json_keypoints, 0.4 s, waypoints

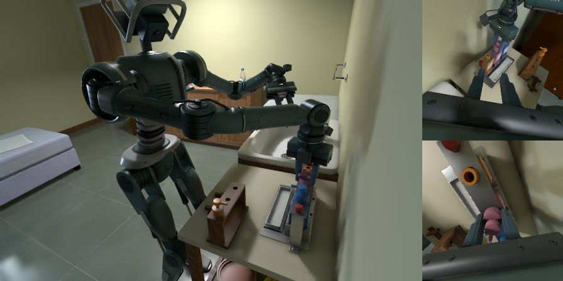R 603 -46 141, 0 0 -100, 97 -24 0, 32. L 497 181 285, 42 -73 -53, -87 -49 -1, 30. Base. Camera 636 -655 546, -45 79 -42, 88 46 -8
{"right": {"points": [602.7, -46.6, 261.2, 577.3, -40.4, 141.3, 627.8, -52.6, 141.2]}, "left": {"points": [446.0, 268.7, 348.8, 474.9, 168.4, 284.4, 518.3, 193.1, 284.8]}, "base": [0.0, 0.0, 0.000]}

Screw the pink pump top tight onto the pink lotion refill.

{"right": {"points": [601.5, -46.4, 261.1, 591.8, -25.4, 141.1, 611.4, -67.1, 141.1]}, "left": {"points": [445.9, 268.4, 349.1, 474.8, 168.3, 284.5, 518.2, 193.1, 284.9]}}
